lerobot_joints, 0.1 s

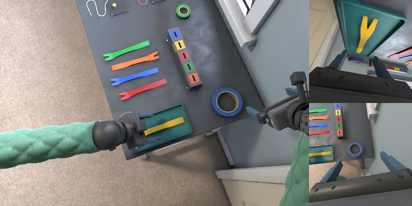R joints 16 -2 -19 107 11 -94 151, 750 9 261, 39 28 -88, 76 -63 13, 110. L joints 18 63 -64 111 -148 21 -164, 578 286 66, 50 -49 -72, 71 71 1, 74. Torso joints 930. Camera 440 213 942, 24 12 -96, 43 -90 0
{"right_j1.pos": 15.6, "right_j2.pos": -2.2, "right_j3.pos": -19.0, "right_j4.pos": 107.3, "right_j5.pos": 10.9, "right_j6.pos": -94.2, "right_j7.pos": 151.1, "right_grip.pos": 100, "left_j1.pos": 18.0, "left_j2.pos": 62.6, "left_j3.pos": -64.3, "left_j4.pos": 110.5, "left_j5.pos": -147.8, "left_j6.pos": 20.9, "left_j7.pos": -163.6, "left_grip.pos": 67, "t1.pos": 930.1}

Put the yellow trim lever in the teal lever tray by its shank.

{"right_j1.pos": 15.6, "right_j2.pos": -2.2, "right_j3.pos": -19.0, "right_j4.pos": 107.2, "right_j5.pos": 10.9, "right_j6.pos": -94.2, "right_j7.pos": 151.1, "right_grip.pos": 100, "left_j1.pos": 20.3, "left_j2.pos": 67.3, "left_j3.pos": -65.7, "left_j4.pos": 115.9, "left_j5.pos": -144.3, "left_j6.pos": 25.5, "left_j7.pos": -163.4, "left_grip.pos": 93, "t1.pos": 930.0}
